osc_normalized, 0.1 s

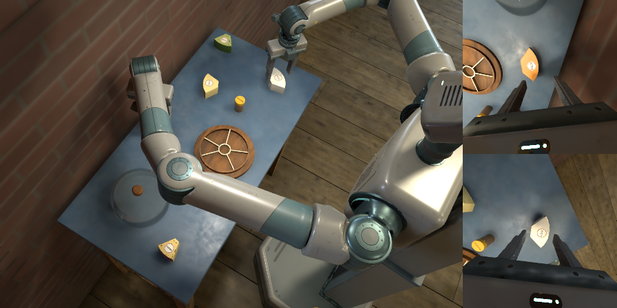R 554 -280 74, 0 0 -100, -57 -82 0, 72. L 774 139 108, 4 -8 -100, 90 43 0, 72. Camera 233 623 1255, 20 -40 -89, -82 -57 7

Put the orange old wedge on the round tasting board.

[0.000, 0.000, 0.000, 0.000, 0.000, 0.000, -0.12, -0.040, 0.015, -0.035, 0.015, 0.003, -0.015, -0.13]
